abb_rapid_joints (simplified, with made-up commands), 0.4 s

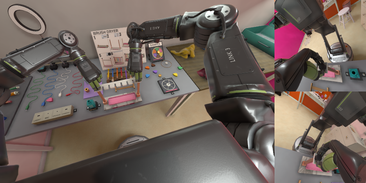R joints 106 23 -118 75 -38 93 58, 442 -124 224, 0 -1 -100, -96 28 0, 18, tips 15 31 124, 24 64 125, 6 64 125, -10 43 56, -22 42 51. L joints 89 30 -89 77 125 -99 -103, 441 120 226, 0 -2 -100, 90 44 -1, 18, tips 15 -29 124, 24 -63 125, 6 -63 124, -10 -43 56, -22 -41 51. Torso joints 448. Base. Head -16 56. Camera 93 -19 624, 53 -15 -83, -27 -96 0
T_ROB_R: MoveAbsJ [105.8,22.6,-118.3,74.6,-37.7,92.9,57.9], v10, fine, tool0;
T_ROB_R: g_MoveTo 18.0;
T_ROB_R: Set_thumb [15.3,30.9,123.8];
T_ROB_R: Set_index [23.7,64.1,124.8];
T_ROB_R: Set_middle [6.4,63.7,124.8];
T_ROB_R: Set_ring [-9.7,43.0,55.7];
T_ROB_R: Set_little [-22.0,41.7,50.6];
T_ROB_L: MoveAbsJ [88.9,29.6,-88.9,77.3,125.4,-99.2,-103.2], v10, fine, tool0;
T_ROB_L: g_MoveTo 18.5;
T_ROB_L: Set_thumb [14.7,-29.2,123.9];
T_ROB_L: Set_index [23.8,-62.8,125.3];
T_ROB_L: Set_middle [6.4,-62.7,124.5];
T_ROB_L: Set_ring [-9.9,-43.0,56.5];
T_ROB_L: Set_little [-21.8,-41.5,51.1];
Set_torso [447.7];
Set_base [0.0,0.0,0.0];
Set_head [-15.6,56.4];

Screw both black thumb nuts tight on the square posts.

T_ROB_R: MoveAbsJ [107.1,29.5,-119.5,80.6,-33.8,80.4,74.1], v80, fine, tool0;
T_ROB_R: g_MoveTo 3.4;
T_ROB_R: Set_thumb [16.1,43.8,119.9];
T_ROB_R: Set_index [22.6,57.3,122.7];
T_ROB_R: Set_middle [5.5,56.6,122.7];
T_ROB_R: Set_ring [-9.8,43.2,55.6];
T_ROB_R: Set_little [-21.7,41.7,50.6];
T_ROB_L: MoveAbsJ [91.4,23.0,-93.7,73.5,123.2,-108.2,-122.1], v80, fine, tool0;
T_ROB_L: g_MoveTo 3.5;
T_ROB_L: Set_thumb [15.6,-41.3,120.9];
T_ROB_L: Set_index [22.7,-56.5,123.5];
T_ROB_L: Set_middle [6.3,-59.7,122.5];
T_ROB_L: Set_ring [-10.0,-43.2,56.3];
T_ROB_L: Set_little [-20.8,-41.5,51.7];
Set_torso [449.9];
Set_base [0.0,0.2,0.0];
